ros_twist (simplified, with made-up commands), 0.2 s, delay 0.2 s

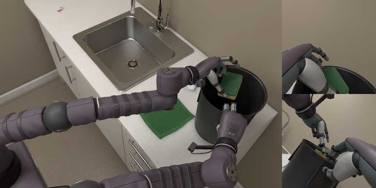R 810 -285 253, 63 38 -68, 59 34 73, 5, tips 15 37 139, 24 58 140, 6 56 140, -9 34 61, -22 34 55. L 903 -207 308, 61 -56 -57, -79 -40 -46, 69, tips 15 16 140, 15 -101 141, 7 -36 76, -9 -33 67, -22 -33 60. Camera 299 -487 1000, 36 49 -80, 80 -59 0

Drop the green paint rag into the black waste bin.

right_twist: {linear: {x: 0.000, y: 0.000, z: 0.000}, angular: {x: 0.00, y: 0.00, z: 0.00}}
right_gripper: {position: 0.000}
right_thumb: {thumb_x: 0.000, thumb_y: 0.000, thumb_z: 0.000}
right_index: {index_x: 0.000, index_y: 0.000, index_z: 0.000}
right_middle: {middle_x: 0.000, middle_y: 0.000, middle_z: 0.000}
right_ring: {ring_x: 0.000, ring_y: 0.000, ring_z: 0.000}
right_little: {little_x: 0.000, little_y: 0.000, little_z: 0.000}
left_twist: {linear: {x: 0.002, y: -0.001, z: 0.021}, angular: {x: 0.00, y: 0.00, z: 0.00}}
left_gripper: {position: 0.077}
left_thumb: {thumb_x: 0.000, thumb_y: -0.008, thumb_z: 0.006}
left_index: {index_x: 0.000, index_y: 0.000, index_z: 0.000}
left_middle: {middle_x: 0.000, middle_y: 0.000, middle_z: 0.000}
left_ring: {ring_x: 0.000, ring_y: 0.000, ring_z: 0.000}
left_little: {little_x: 0.000, little_y: 0.000, little_z: 0.000}
